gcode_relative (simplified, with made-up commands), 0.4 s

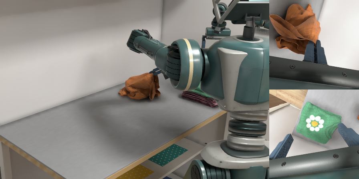R 505 -88 1060, 2 -2 -100, 20 98 -2, 110. L 603 195 928, 61 57 -55, 40 38 83, 3. Base. Camera -1138 597 1545, 91 -16 -37, -16 -99 4

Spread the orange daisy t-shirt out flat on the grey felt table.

T2 G91 G1 X-5.1 Y0.5 Z7.5 A-0.7 B0.9 C-0.1 S0.0
